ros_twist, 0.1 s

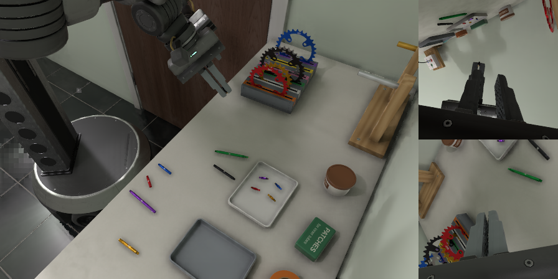R 585 -399 138, 58 -26 -78, -81 -29 -51, 4. L 567 -288 137, 41 -90 -16, 78 26 57, 20. Camera 527 -906 594, 3 63 -78, 100 -8 -3

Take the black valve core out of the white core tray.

right_twist: {linear: {x: -0.032, y: 0.168, z: 0.023}, angular: {x: 0.14, y: -0.11, z: -0.03}}
right_gripper: {position: 0.000}
left_twist: {linear: {x: 0.000, y: 0.003, z: 0.003}, angular: {x: 0.00, y: 0.00, z: 0.00}}
left_gripper: {position: 0.020}
